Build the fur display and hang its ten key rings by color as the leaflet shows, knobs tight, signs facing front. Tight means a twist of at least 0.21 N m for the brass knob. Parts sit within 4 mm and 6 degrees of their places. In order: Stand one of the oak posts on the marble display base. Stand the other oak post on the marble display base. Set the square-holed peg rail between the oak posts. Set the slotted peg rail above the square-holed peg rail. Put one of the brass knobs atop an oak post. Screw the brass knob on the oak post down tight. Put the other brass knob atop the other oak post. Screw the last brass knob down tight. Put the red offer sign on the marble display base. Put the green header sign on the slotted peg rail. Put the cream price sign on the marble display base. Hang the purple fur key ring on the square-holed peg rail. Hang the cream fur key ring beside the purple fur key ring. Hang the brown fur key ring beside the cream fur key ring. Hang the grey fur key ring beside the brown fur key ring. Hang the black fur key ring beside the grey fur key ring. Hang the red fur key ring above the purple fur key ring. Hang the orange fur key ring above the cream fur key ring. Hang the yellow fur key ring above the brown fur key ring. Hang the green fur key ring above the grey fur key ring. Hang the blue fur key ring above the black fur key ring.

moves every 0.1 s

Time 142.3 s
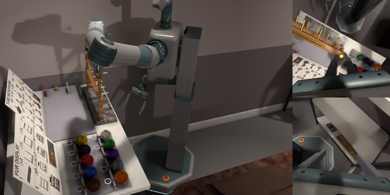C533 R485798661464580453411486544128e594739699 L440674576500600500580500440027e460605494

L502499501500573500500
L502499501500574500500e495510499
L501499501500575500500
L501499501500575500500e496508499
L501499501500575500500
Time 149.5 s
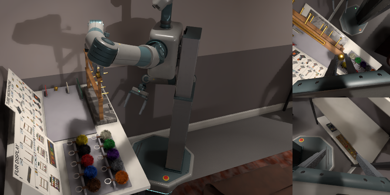C533 R485798661464580453411486544128e594739699 L440675576500600500593500462027e460605494

L501499501500500500472
hold
L501499501500512500500e500498501
L501499501500533500500
L502499501500553500500
L502499501500566500500e496508499
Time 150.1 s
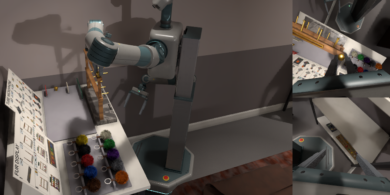C533 R485798661464580453411486544128e594739699 L440675576500600500579500439027e460605494

L502499501500571500500
L502499501500572500500
L501499501500573500500e495509499
L501499501500573500500
L501499501500573500500
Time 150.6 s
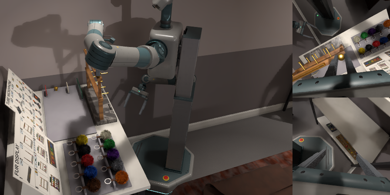C533 R485798661464580453411486544128e594739699 L440675576500600500504500400027e458609494

L501499501500573500500e496508500
L501499501500573500500
L501499500500573500500
L502499501500573500500e496508499
L502499501500573500500
